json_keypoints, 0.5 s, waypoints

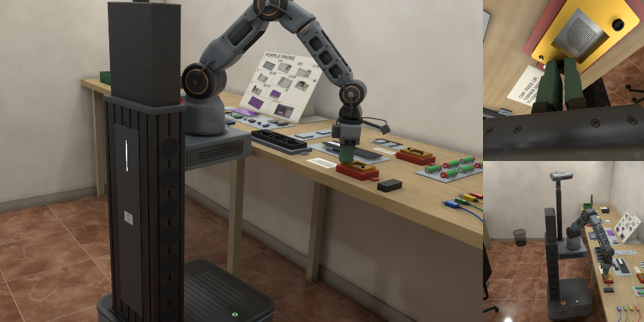R 254 -419 43, 0 0 -100, -77 -64 0, 7. Base. Camera -895 -1142 422, 67 68 -29, 72 -69 4
{"arm": {"points": [254.2, -418.5, 163.3, 264.5, -410.0, 43.2, 243.6, -427.4, 43.3]}, "base": [0.0, 0.0, 0.000]}

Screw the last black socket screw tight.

{"arm": {"points": [254.2, -418.5, 163.3, 270.3, -405.2, 43.2, 237.8, -432.2, 43.3]}}
